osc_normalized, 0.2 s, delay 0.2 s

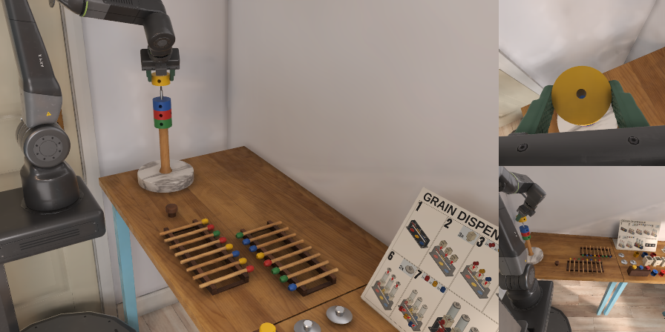R 445 106 363, 23 63 -74, 94 -34 1, 57. Camera -113 -1326 800, 48 76 -44, 85 -52 2

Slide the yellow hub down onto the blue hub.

[0.000, 0.000, -0.058, 0.000, 0.000, 0.000, 0.16]
